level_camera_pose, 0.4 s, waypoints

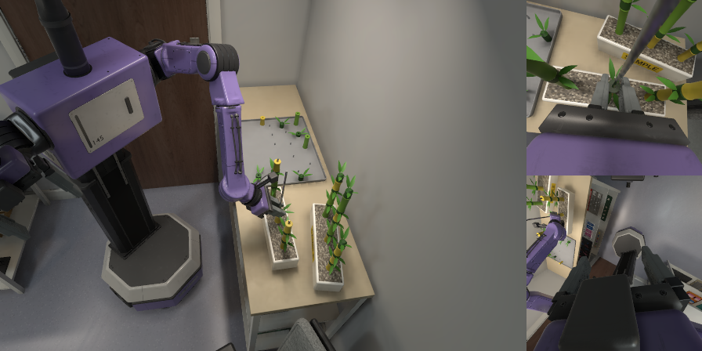R -340 488 305, 27 96 13, -69 28 -66, 94. L 107 882 580, 69 71 12, 17 0 -99, 22. Base. Camera 1014, 5 77 63, 100 -6 0
R415622326527596513431528434094 L527720395569571512517500401022 B500500500

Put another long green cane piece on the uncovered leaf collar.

L527723395569571512517500402041
